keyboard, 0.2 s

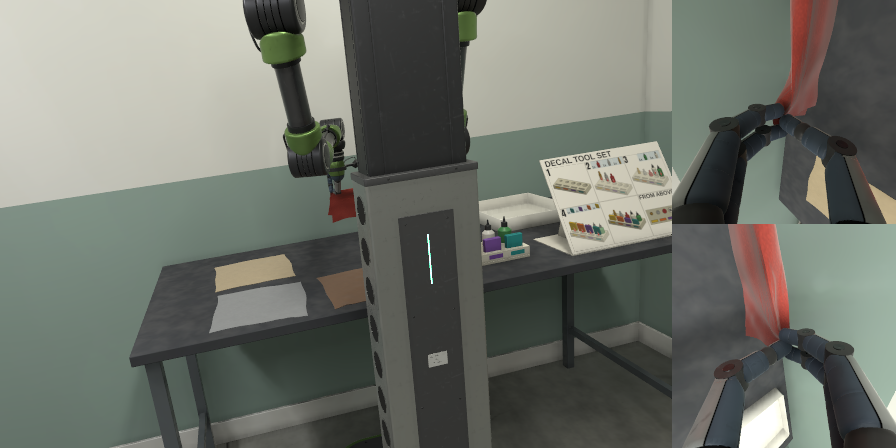R 158 324 1815, -15 77 63, -16 -64 75, 0, tips 0 0 140, 12 3 143, -12 6 145. L -44 325 1768, -13 77 63, 16 64 -75, 0, tips 0 4 141, 12 -8 145, -12 -1 142. Base. Camera 1331, -3 25 97, 99 12 0

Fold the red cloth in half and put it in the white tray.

R> a1 L> a1 B 0 -3 0.0
